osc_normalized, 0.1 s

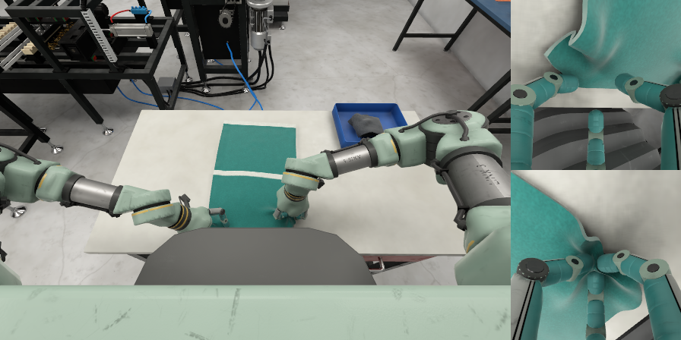R 349 -102 854, 0 0 -100, -100 0 0, 5, tips 0 -12 143, 9 5 142, -9 5 142. L 279 102 868, 1 -49 -87, 87 -43 25, 44, tips 0 31 147, 25 -14 146, -26 -15 147. Base. Head 0 57. Camera 95 0 1506, 54 0 -84, 0 -100 0

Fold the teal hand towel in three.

[-0.003, 0.003, 0.023, 0.000, 0.000, 0.000, 0.88, 0.000, 0.000, 0.000, 0.000, 0.000, 0.000, 0.000, 0.000, 0.000, 0.001, 0.000, 0.020, 0.000, 0.000, 0.000, 0.21, 0.000, 0.000, 0.000, 0.007, -0.008, 0.002, 0.000, 0.000, 0.000, 0.000, 0.000, 0.000, 0.000, 0.000]
